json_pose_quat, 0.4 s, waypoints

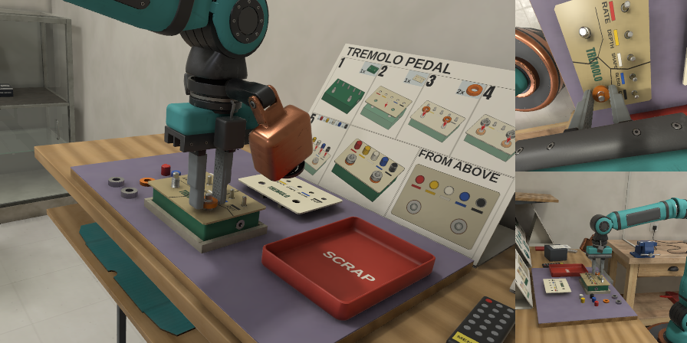R 599 103 77, 0 0 -100, 99 15 0, 25. Camera 354 -377 312, 52 78 -34, 85 -52 11
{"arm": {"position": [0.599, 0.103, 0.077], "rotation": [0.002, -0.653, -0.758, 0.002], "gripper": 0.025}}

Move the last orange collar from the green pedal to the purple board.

{"arm": {"position": [0.597, 0.128, 0.123], "rotation": [0.002, -0.653, -0.758, -0.001], "gripper": 0.000}}
